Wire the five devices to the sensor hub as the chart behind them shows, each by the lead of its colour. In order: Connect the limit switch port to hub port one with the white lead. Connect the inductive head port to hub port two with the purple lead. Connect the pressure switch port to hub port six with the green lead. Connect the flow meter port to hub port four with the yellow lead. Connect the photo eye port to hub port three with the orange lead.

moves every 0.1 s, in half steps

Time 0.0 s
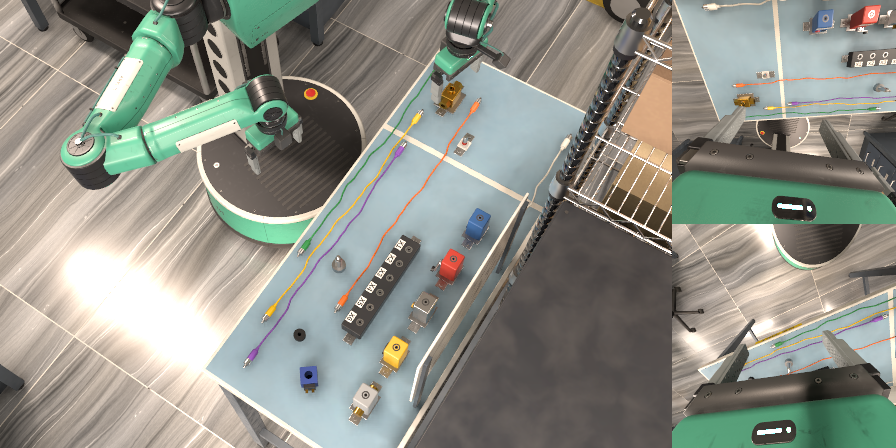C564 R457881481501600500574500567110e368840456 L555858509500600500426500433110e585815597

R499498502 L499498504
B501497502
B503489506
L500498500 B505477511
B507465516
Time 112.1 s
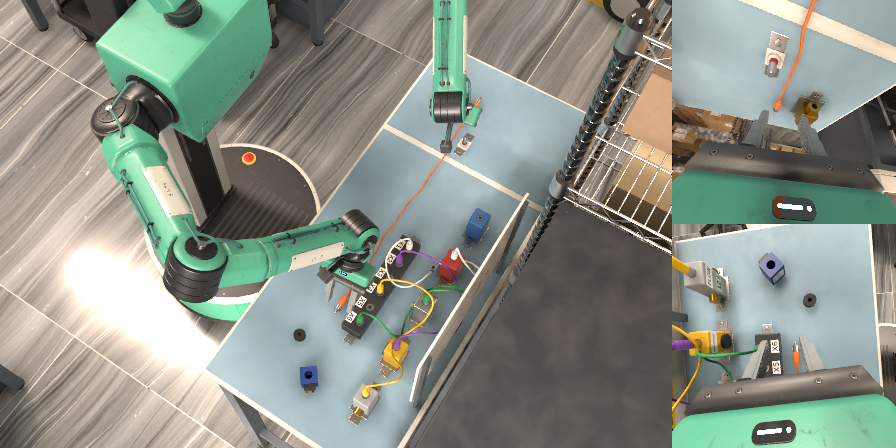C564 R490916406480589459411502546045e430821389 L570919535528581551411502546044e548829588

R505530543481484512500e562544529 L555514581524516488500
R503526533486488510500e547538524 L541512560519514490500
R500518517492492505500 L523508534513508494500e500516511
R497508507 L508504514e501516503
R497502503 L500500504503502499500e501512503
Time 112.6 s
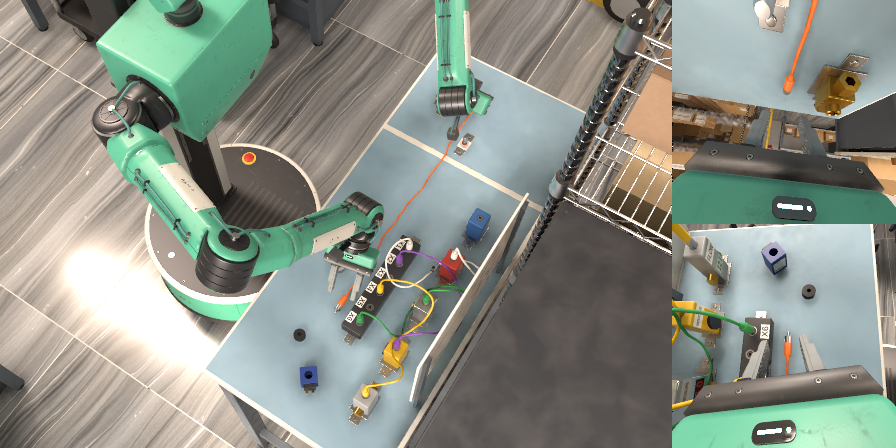C564 R492922413479582447407500537045e440828394 L580923549538571559416500554044e548833594

R496500500500500500500 Le501506498
hold
hold
hold
hold
R499500497 L496498499
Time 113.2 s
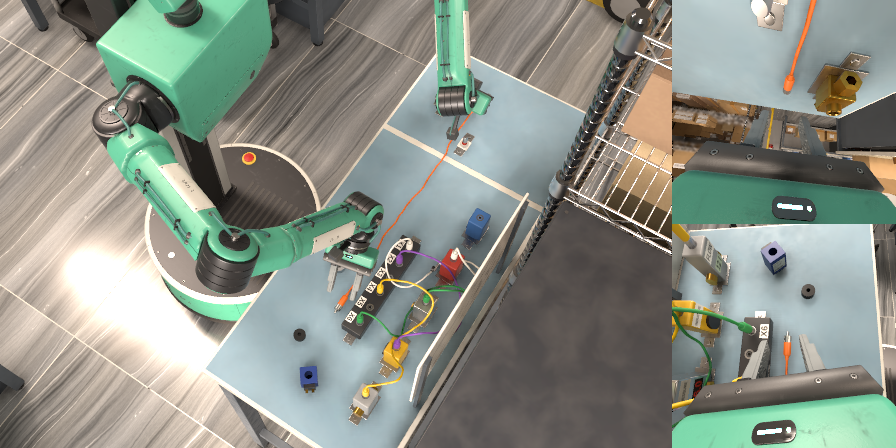C564 R491923414478582446407500537045e440828394 L580923549539571559416500555044e548834594

R497500497 L495498496
hold
hold
hold
R498502499500500500491 L497504501500498500491
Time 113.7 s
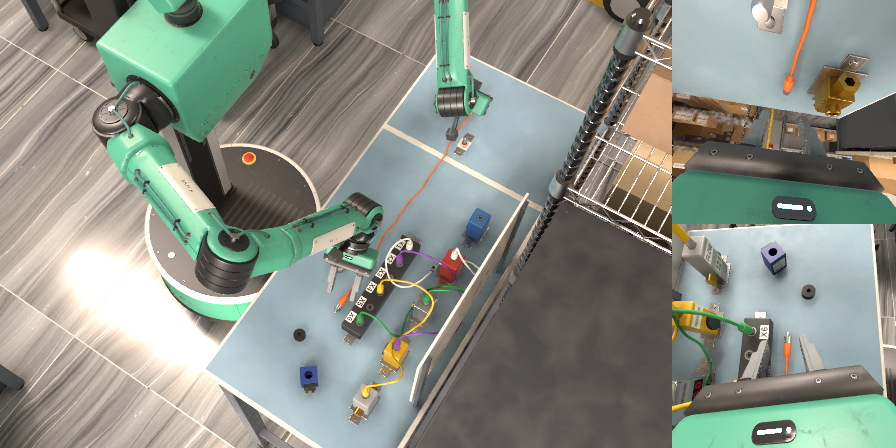C564 R491923413478582447407500537045e440828394 L579923549539571559416500555043e548834594

R498508499500500500482 L497512501500498500483
R497512501 L498520499
R497514501 L500526500500500500497
R497518501 L500528500
R497522501 L497526501
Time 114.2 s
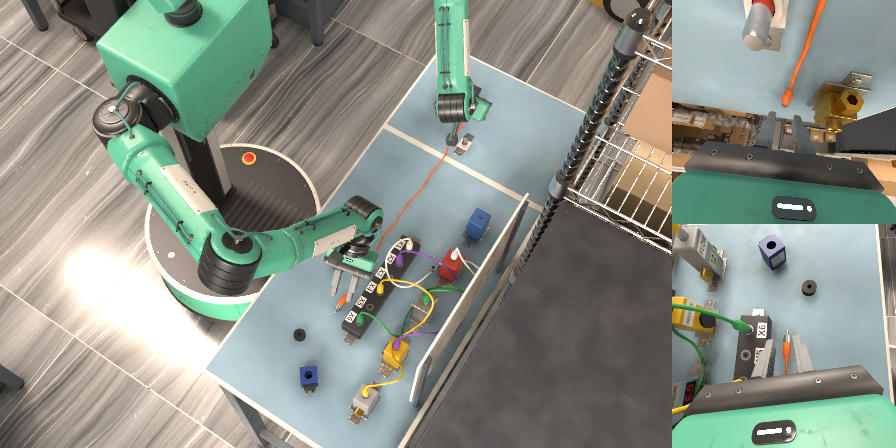C564 R491927413478582447407500537027e441831395 L580930549538571560416500554024e549838592

R497530501 L496524500
R498536499500500500497 L496524499e502526494
R498536499 L498522499e503530499
R497532501e503534499 L497520501e501526503
R497522501e496540494 L497514501
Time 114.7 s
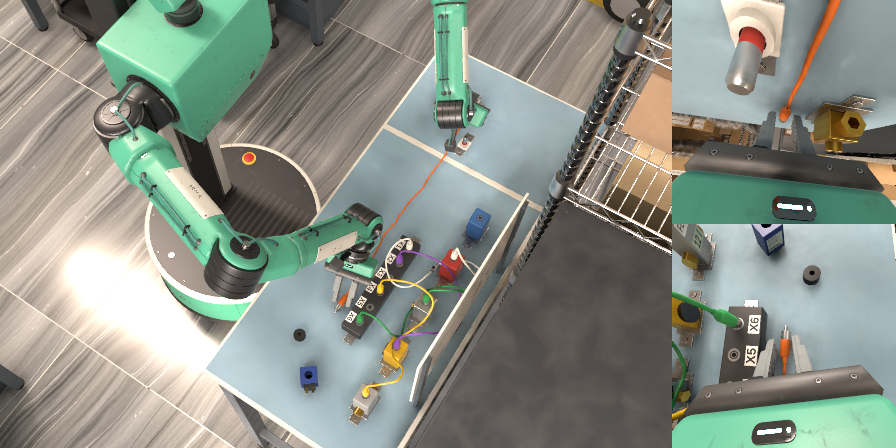C564 R491936413478582447407499537024e443837395 L579936549538571560416500554024e549844592

R496512499e494530493 L498508499
Re495514496
hold
R497498501 L497498501
R498498499500500500477 L499496502498500499476
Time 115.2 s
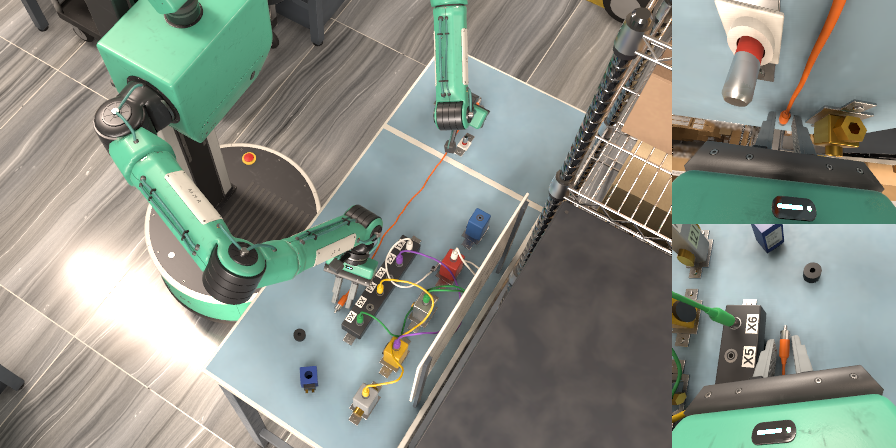C564 R491937413478582447407500537024e442841394 L579937549538571559416500554024e549845592

R498500499 L497498501
hold
hold
R497498501
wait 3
R498484499503500499500 L499482497
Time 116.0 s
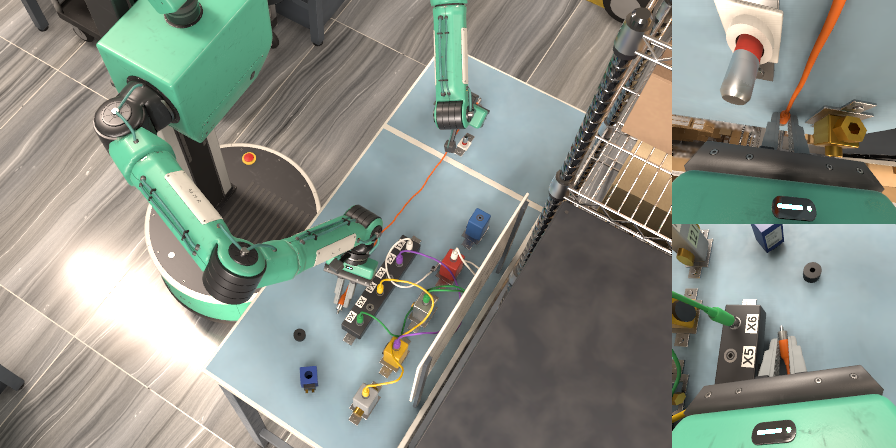C564 R491937413478582447407499537013e442841394 L579937549538571559416500554013e549845592

R498464499505500498500 L500462496497500503500
R498436499508500495500 L503434493492500505500
R497414501513500494500 L503412493488498508500e493458536
R497398501515500495500 L504398491486498508500e490452537
R500396500515500493500 L504396489484500509500e489452536
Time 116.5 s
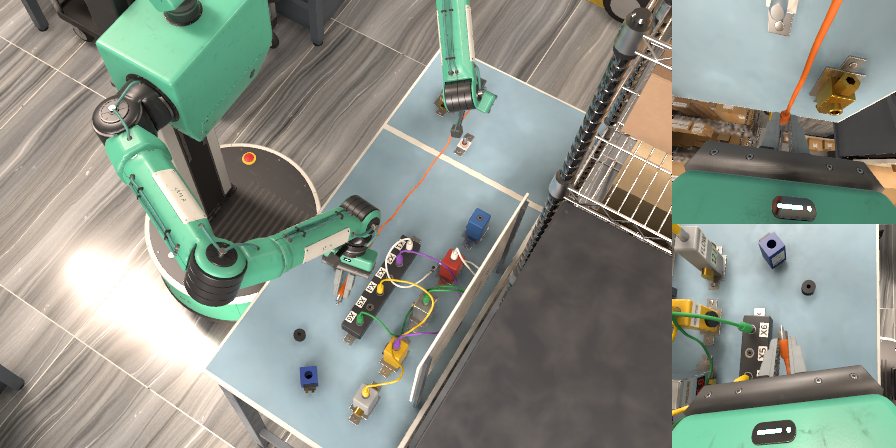C564 R491919413482587454407500537013e433830389 L580919547534578553416500554013e547836600

R502406494518500492500 L508402484483500511500e488462532
R509414488522500491500 L510410478482500513500e490466520
R518440481527500491500 L516436470480500514500
R528460472529502490500 L522458459475500516500
R535476464533502487500 L526474454470500518500
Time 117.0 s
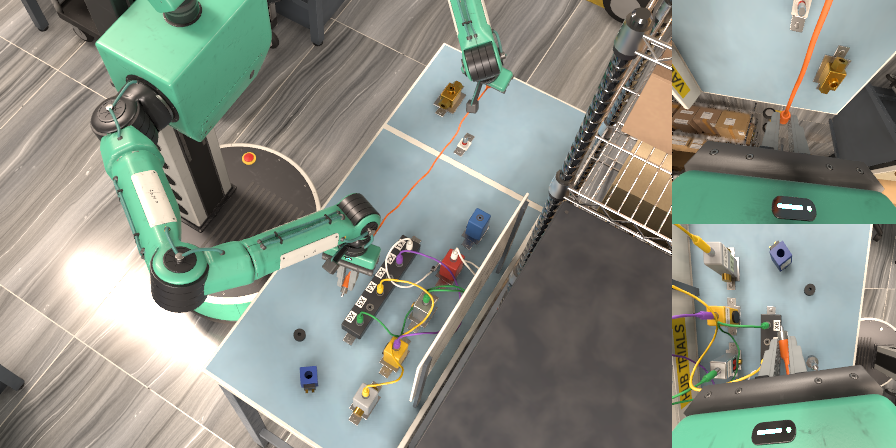C564 R495900410489596474407499537013e420824384 L584899540524590537416500554013e545828606

R537482463533500485500 L525480452467500520500
R537482463533500485500 L525482450467500520500
R537482463533500485500 L525480450467500520500
R538482461535500485500e492526493 L525480450467500520500
R537482463535500485500e495522496 L523480449467498520500
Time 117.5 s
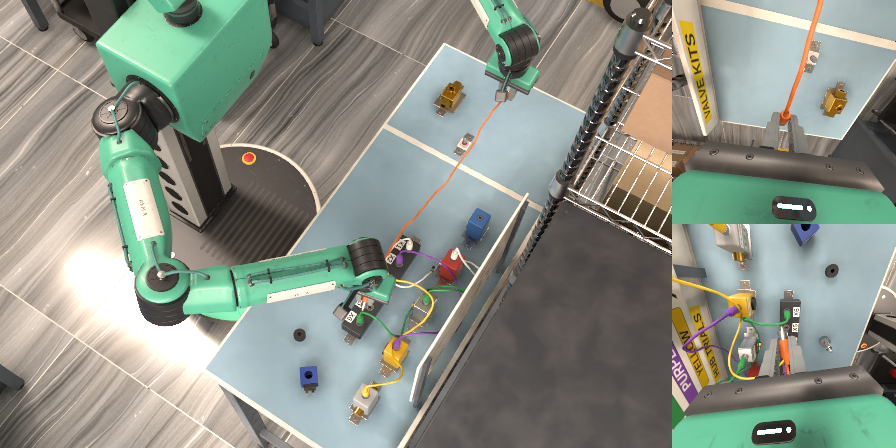C564 R506896400502600506407499537013e413830380 L592894526505600508416500554013e546831604

R537482471534502483500 L517482444469498520500e509512469
R534486483533504485500 L507484441468498518500e509512471
R533492504532508484500 L487490431468496516500e507516475
R527500525530512483500 L469500422468492516500e506524479
R525502537530516482500 L457502416468492518500e506526479
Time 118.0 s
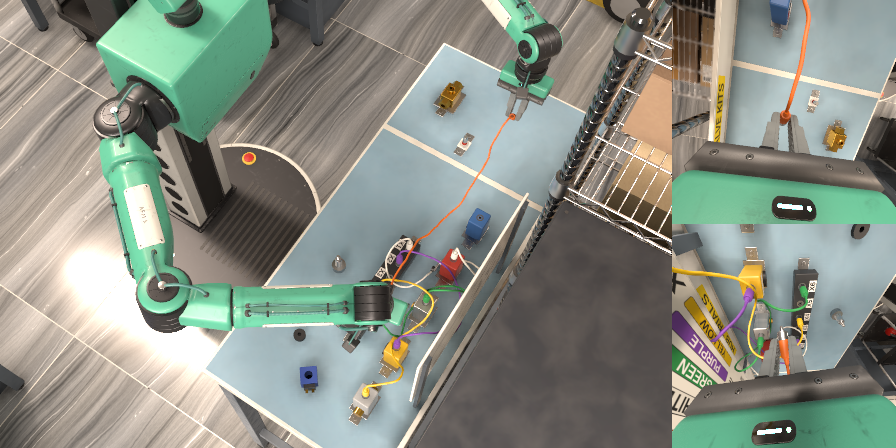C564 R516893398517592535409501542013e412837379 L592892509489597479414501551013e547835599

R524504543530516482500 L451502413468490518500
R526504546530516483500 L448504410468490516500
R524506545530516483500 L448504410468490516500
R522506544530518483500 L452504416471490515500e507530477
R521506542525520484500e494524498 L457504422474488514500e504528478
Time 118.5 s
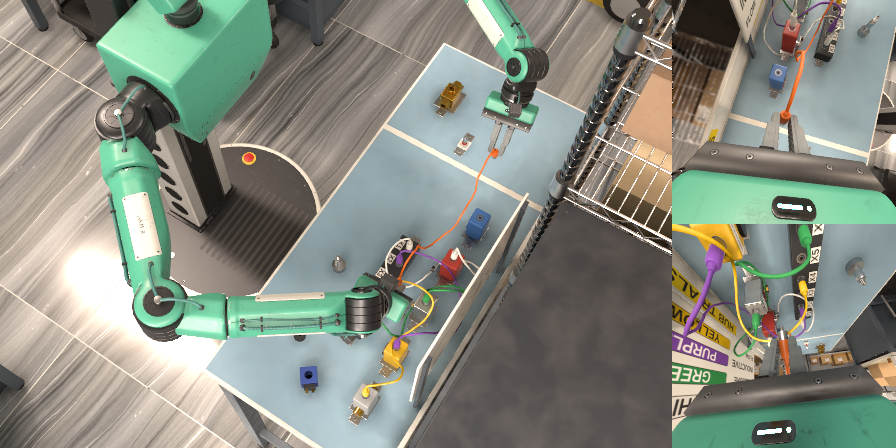C564 R523895409537575554417501555013e408848378 L579893485478585452410501543013e548843595

R515506533518524485500e482524497 L466504436477484511500e504526482
R511510528513530488500 L478506451483482506500e502518488
R506512524508534490500e472510494 L487504461489480502500e500510489
R502514518505536493500 L491508467493478502500e500512489
R503508516502536494500e484480496 L492506469493476502500e501502492
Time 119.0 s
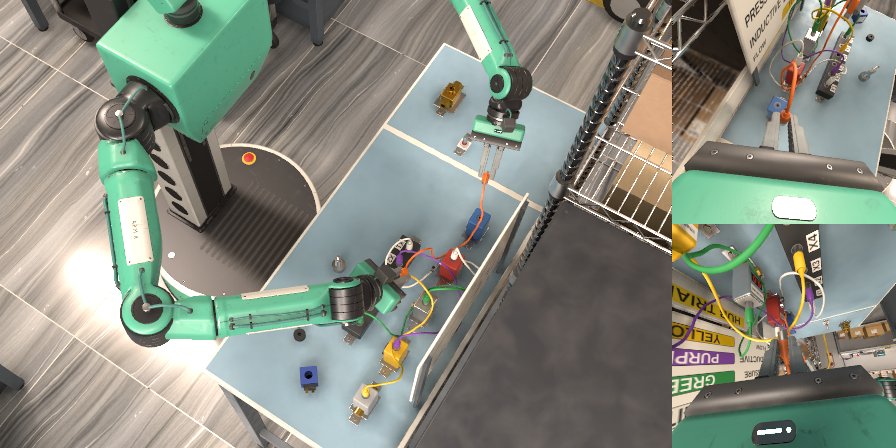C564 R526898416559564549435501576013e401849376 L574895471483576437404500527013e549846592

R502518518502538494500e491486496 L493512474493476502500
R502518518502538494500e503474499 L493510472494478500500
R503508516502536494500 L493502472494478500500
R498512516504532495500 L492506476494480500500
R496516518504528495500 L495508479494482500500
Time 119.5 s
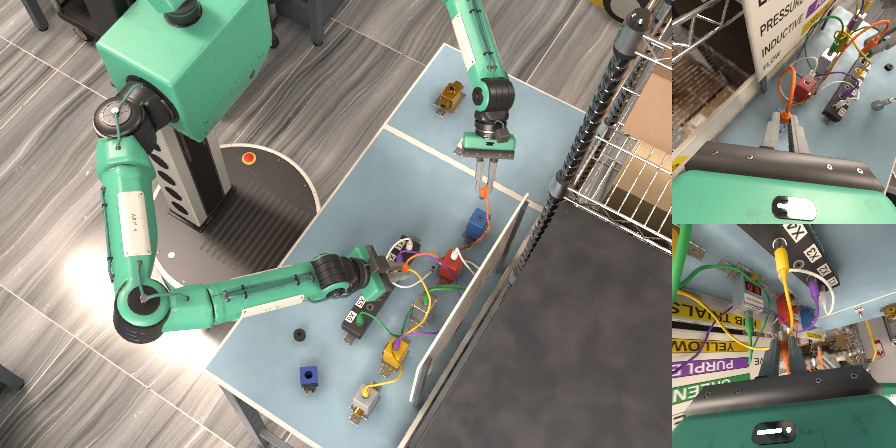C564 R527903420575560528464501593013e401841376 L573898464496572431400501506013e549845590

R493524519503530497500e489588502 L496512482496482500500e504502491
R487538518501534498500e481626506 L497520484497478501500e502494484
R477552515501538496500e482618513 L499528487497478501500e503490482
R472558517500538496500 L501532492498478499500
R470558517499532497500 L503534499500480500500
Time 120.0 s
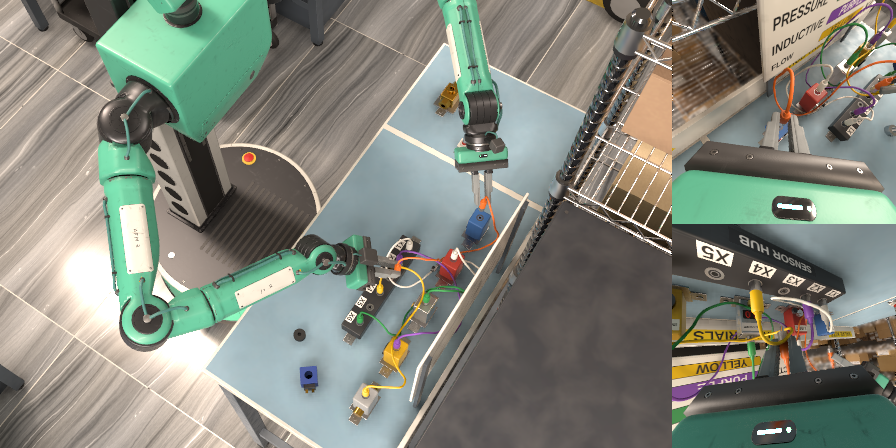C564 R522914425581558505494500600013e397867378 L573905459509570429401500487013e549843587

R478546513498524499500 L502528501500486500500
R486534508500514500500 L500520500500492500500
R493522502500506500500 L498512499
R496512499 L497506501
L497500501
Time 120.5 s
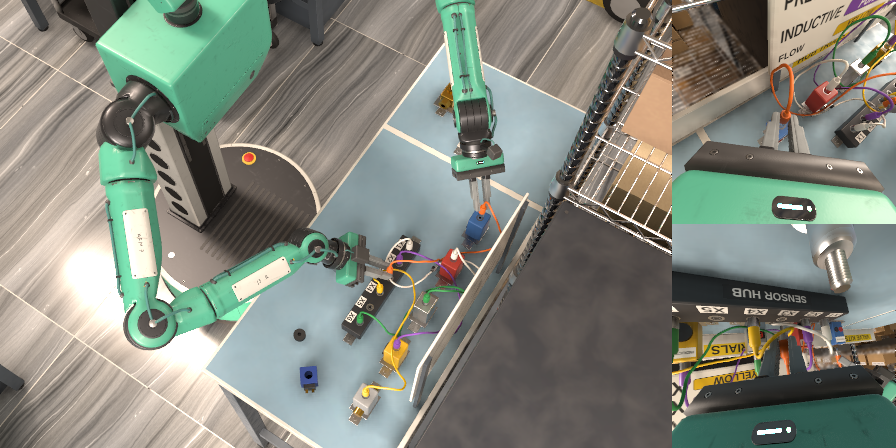C564 R519921427582557495506500600013e396876381 L573910459514570430402500480013e549844585

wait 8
L497498503
hold
hold
L499498502
hold
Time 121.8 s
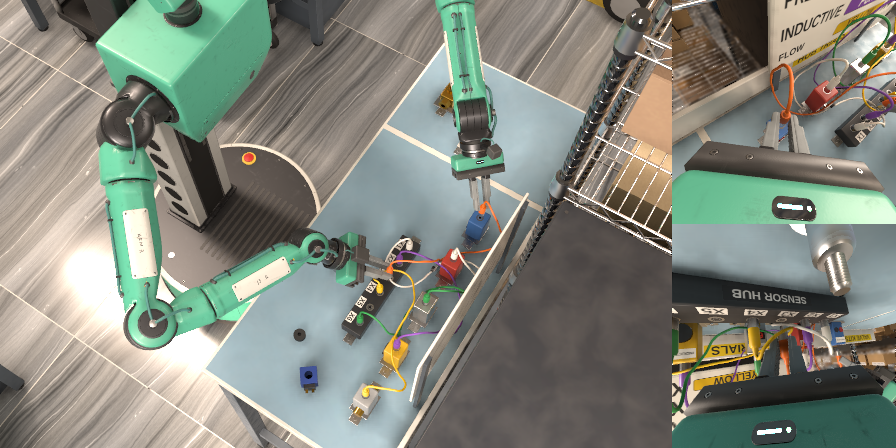C564 R519922427582557495506500600013e396876381 L573910460514570430402500480013e549844586

hold
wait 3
R501504503
R501508503
R495510502
R486508503
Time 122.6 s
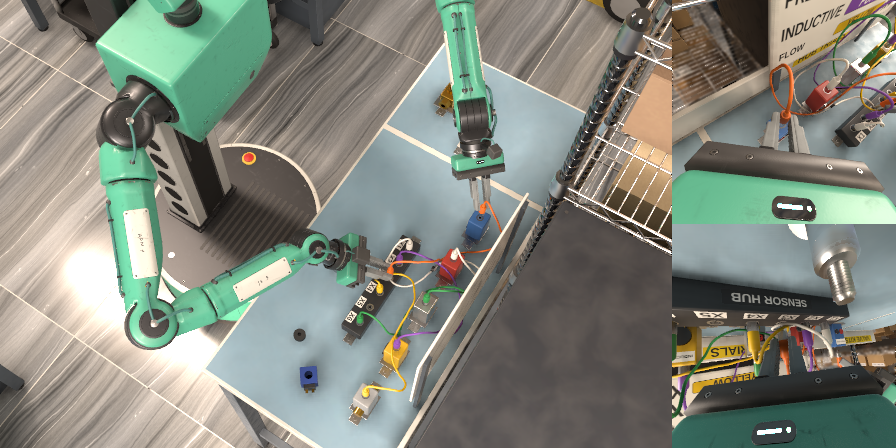C564 R520923427582558495506500600013e396877381 L573910460514570430402500480013e549844586

R478504502
R473502503
R474496501
R480490503
R500488500
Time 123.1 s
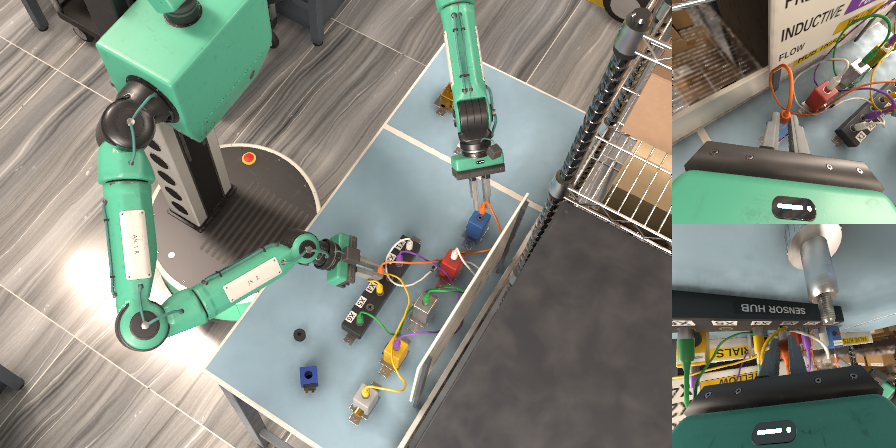C564 R514923427582558495506500600013e391877380 L573910460514570430402500480013e549844586

R519488501
R528490500
R529492498
R517496500
R506500500e513494500
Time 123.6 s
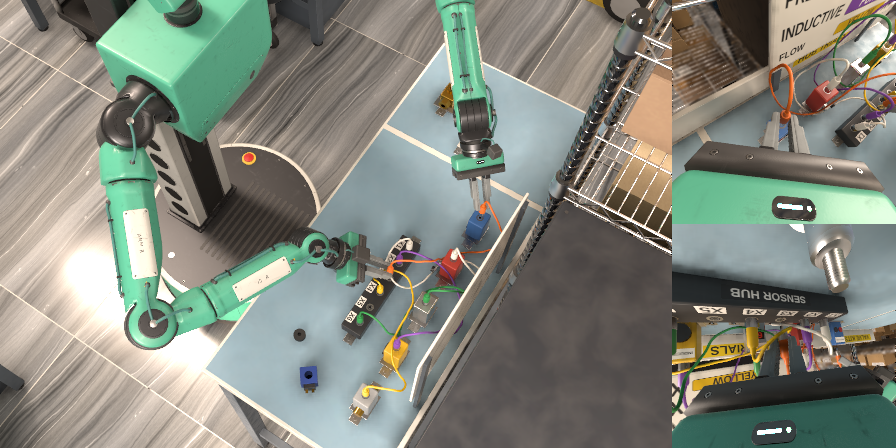C564 R520921427582558495506500600013e396877381 L573910460514570430402500480013e549844586

hold
hold
R497498501
hold
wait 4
R491498496
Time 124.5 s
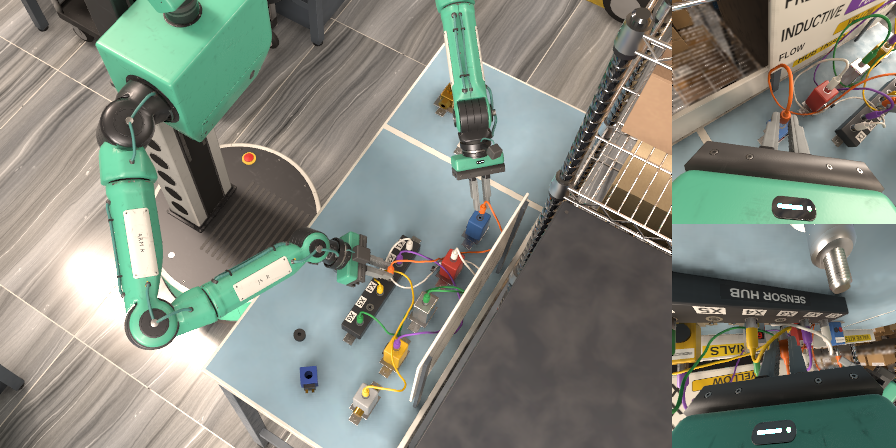C564 R520922427582558495506500600013e396876381 L573910460514570430402500480013e549844586

R483498494
R486504497
R494510500
R501510503499500502500
R506506502500500504500
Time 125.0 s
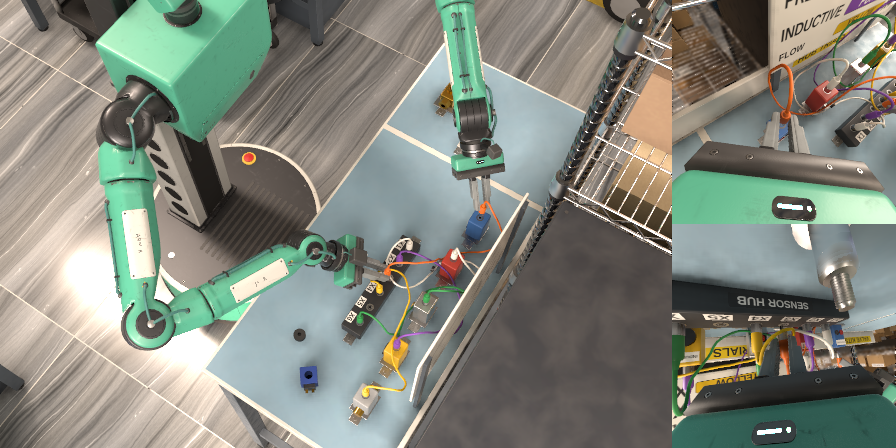C564 R518923426581558495505501600013e395876380 L573910460514570430402500480013e549844586

R513502505505500504500
R521500508509500504500
R526498510513500505500
R524500509513500505500
R520500510513500505500
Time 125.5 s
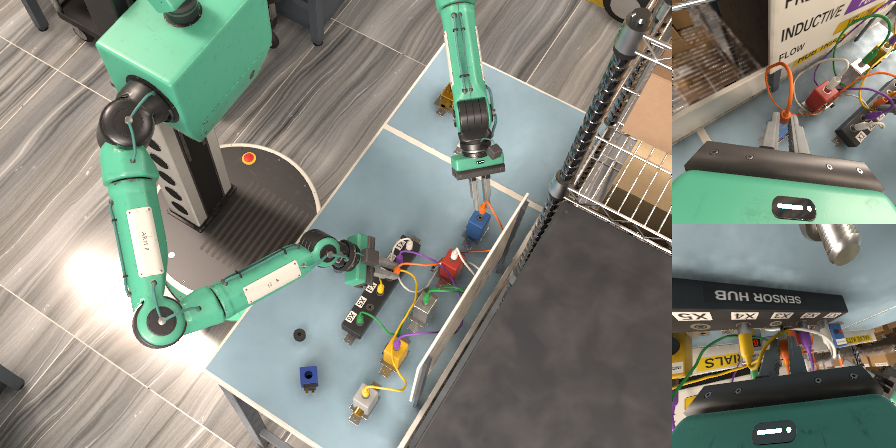C564 R524924428578562501506491599013e400875381 L573910460514570430402500480013e549844586

R515498510511500504500
R511496506
R501494503
R487490500495500496500
R478486496488500491500
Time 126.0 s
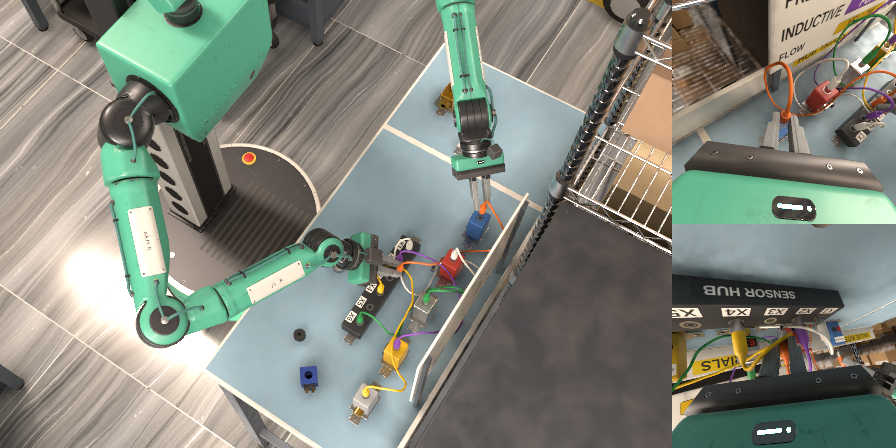C564 R524923428578562502506490599013e402875381 L573910460514570430402500480013e549844586

R473488492485500490500
R473490492484500492500
R481496495487500495500
R491500496493500497500
R496498500
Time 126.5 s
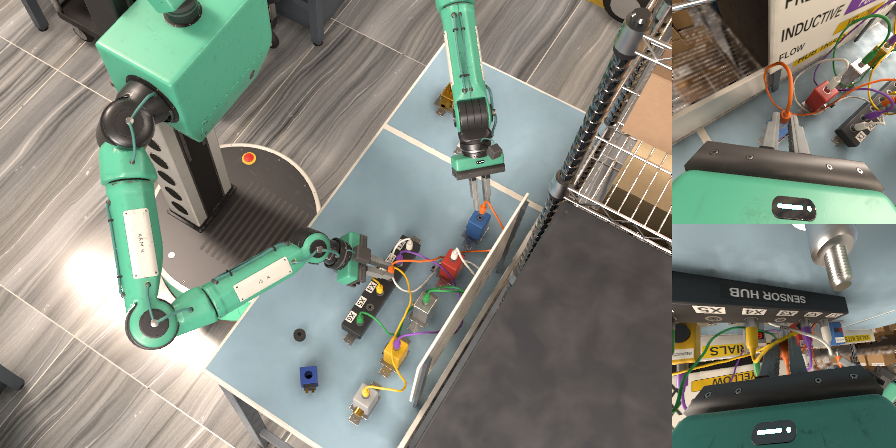C564 R520922427581558495505500600013e396876381 L573910460514570430402500480013e549844586

R497498501
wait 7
R499498502
hold
hold
hold
R491498501501500513500
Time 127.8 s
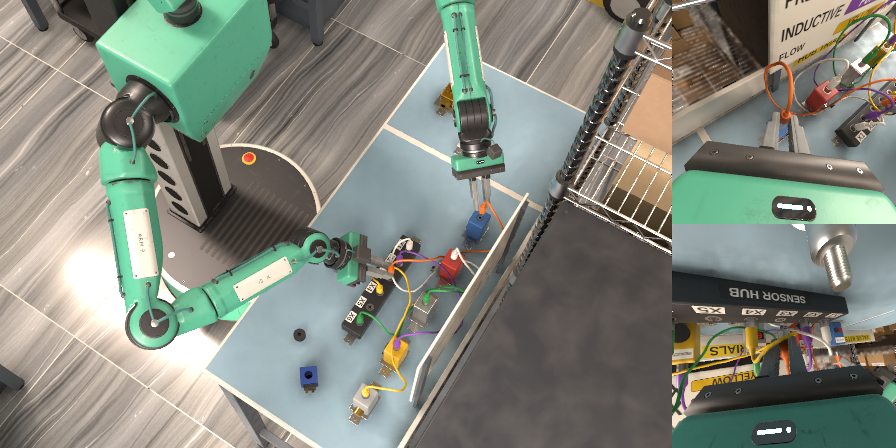C564 R520922427581558496505500600013e396877381 L573910460514570430402500480013e549844586

R487498501501500526500e529454490
R486502503502502535500
R489508502501502537500 L497498501
R496510500501500537500
R500508500503500533500
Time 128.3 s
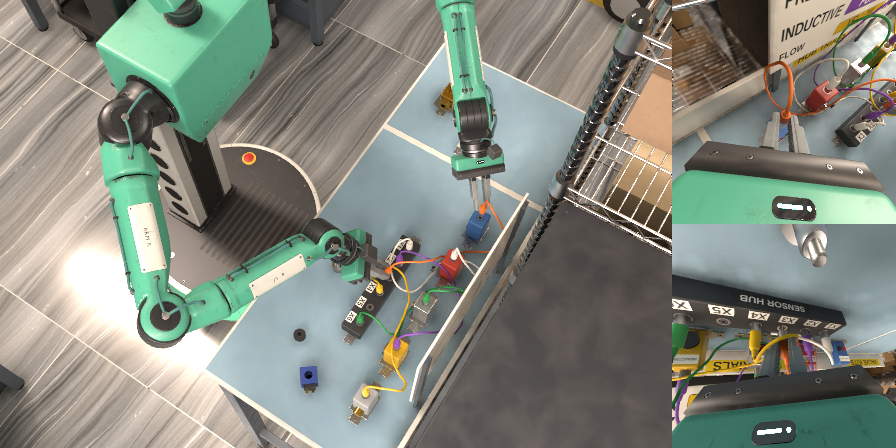C564 R518924427561579496506501600013e406866380 L573910460514570430402500480013e549844586

R506504500501500520500
R513500500
R515498501
R515496501500500500500
R511498500
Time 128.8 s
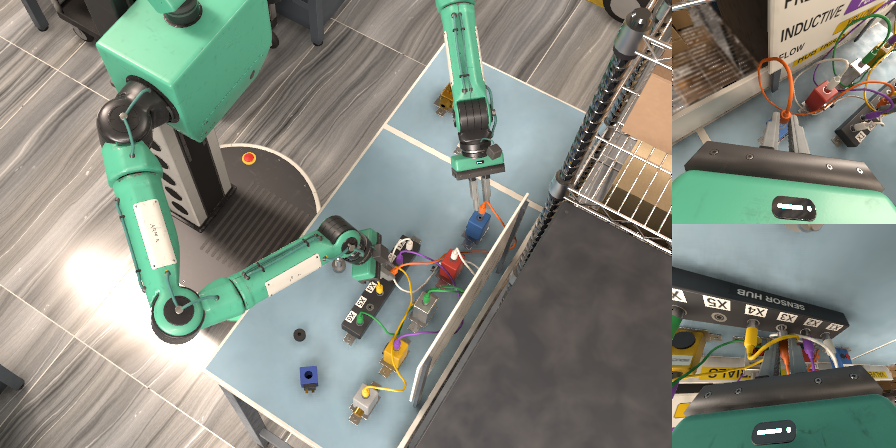C564 R521924427554584497506501600013e412864381 L573910460514570430402500480013e549844586

R506498500
hold
hold
R499498502
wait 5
R496500500500500496500 L498502499
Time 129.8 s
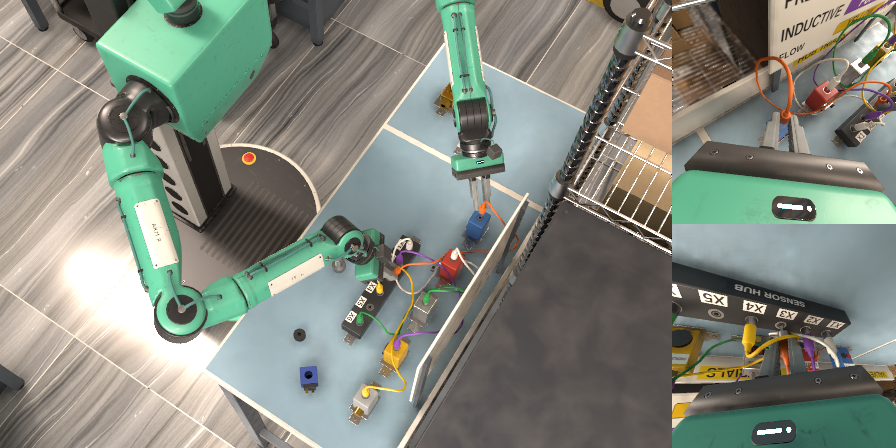C564 R522924427554584497506501600013e413864381 L573910460514570430402500480013e549844586

R494502500500500489500 L496504499
R494502500499500480500 L496506499
R492502499498500471500 L497506501
R491502501499500468500 L497506501
R491502501499500468500e457538501 L497506501
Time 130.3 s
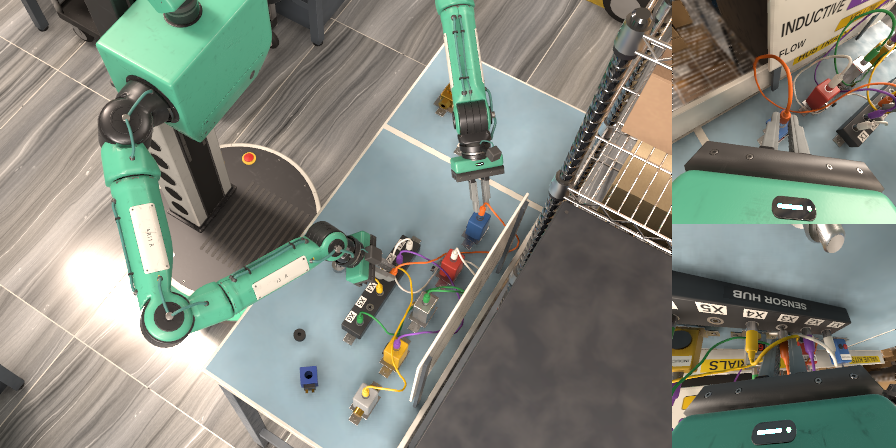C564 R521925427569572496506500600013e404870380 L573912459514570430402500480013e549845585

R492504504499500470500e461536502 L498508499
R492506504497500473500 L497512501
R492512504500500483500 L497514501
R495520502 L497522501
R497530503 L497530501
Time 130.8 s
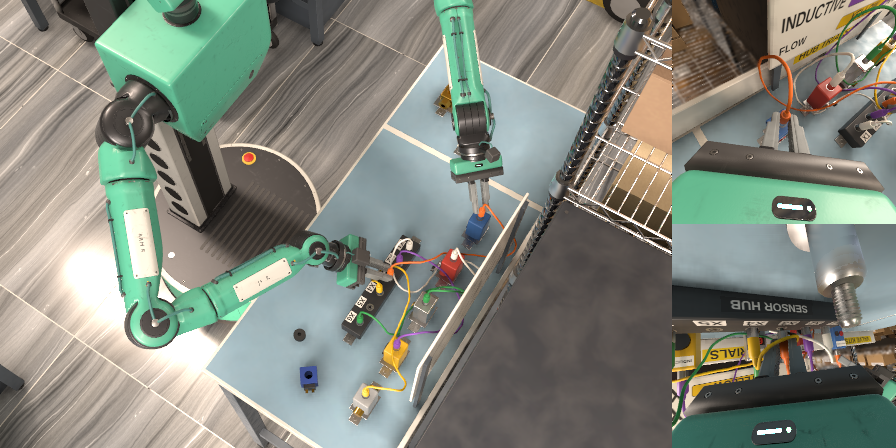C564 R520925427582557495505501600013e396878381 L573914459515569429402500480013e549847585

R497536503 L497536501
R497534503 L498536499e500510487
R497526503 L497526501
R497520503 L497520501
R497514503 L497514501
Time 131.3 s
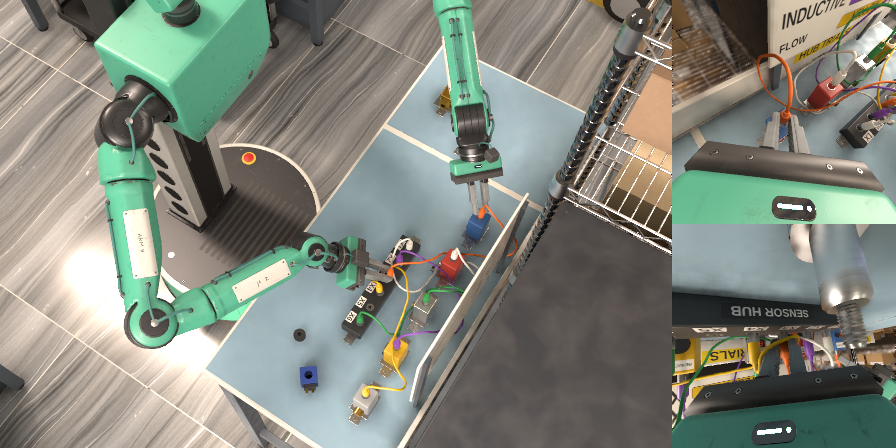C564 R520926427583556495505501600013e396880381 L573915459515568428402500480013e549848585

R497512503 L497512501
hold
hold
R497506503 L497508501
R497502503 L497502501
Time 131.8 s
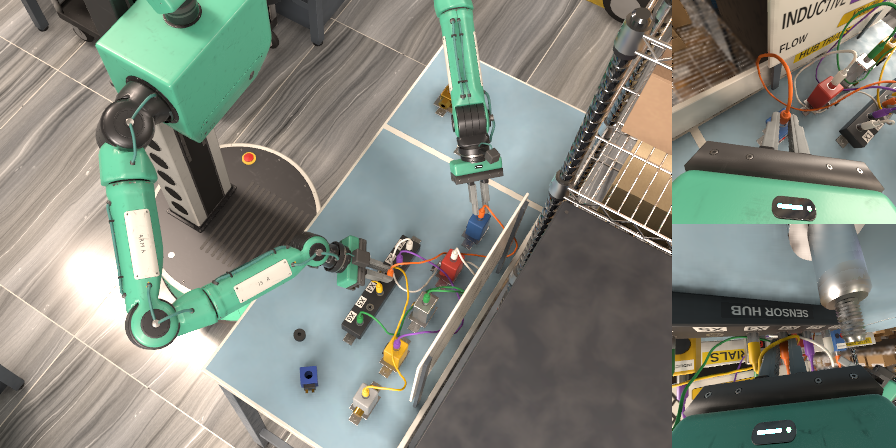C564 R520926427582557495505500600013e396879381 L573915459514569429402500480013e549847585

R497498503 L497498501
R497496503500500500510 L497496501502500501510
R497494503500500500508 L497496501502500501508
hold
hold
